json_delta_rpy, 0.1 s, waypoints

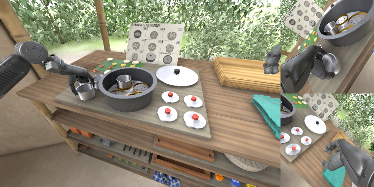R 455 -325 243, -1 0 -100, 100 0 -1, 33, tips 15 23 124, 23 71 125, 7 71 125, -10 40 66, -21 39 59. L 602 305 68, 0 0 -100, -77 63 0, 47, tips 15 -4 125, 15 -89 126, 6 -43 65, -10 -40 58, -21 -40 52. Base. Camera 192 6 381, 77 6 -63, 6 -100 -1

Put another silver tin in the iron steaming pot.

{"right": {"position": {"x": -0.8, "y": 0.0, "z": 0.5}, "rotation": {"roll": 0.3, "pitch": -0.5, "yaw": 0.0}, "grip": 0.35, "thumb": {"thumb_x": 0.1, "thumb_y": -0.7, "thumb_z": 0.5}, "index": {"index_x": 0.5, "index_y": -0.3, "index_z": 0.5}, "middle": {"middle_x": 0.3, "middle_y": 0.0, "middle_z": 0.5}, "ring": {"ring_x": -0.1, "ring_y": -0.7, "ring_z": -0.3}, "little": {"little_x": -0.6, "little_y": 0.0, "little_z": -0.4}}, "left": {"position": {"x": -0.6, "y": -0.3, "z": 54.6}, "rotation": {"roll": 0.0, "pitch": -0.1, "yaw": 0.0}, "grip": 0.34, "thumb": {"thumb_x": -0.1, "thumb_y": -15.8, "thumb_z": -0.4}, "index": {"index_x": 0.9, "index_y": 16.3, "index_z": -0.2}, "middle": {"middle_x": 0.0, "middle_y": -1.0, "middle_z": -2.1}, "ring": {"ring_x": -0.7, "ring_y": -1.6, "ring_z": -1.6}, "little": {"little_x": 0.3, "little_y": -0.6, "little_z": -0.9}}}
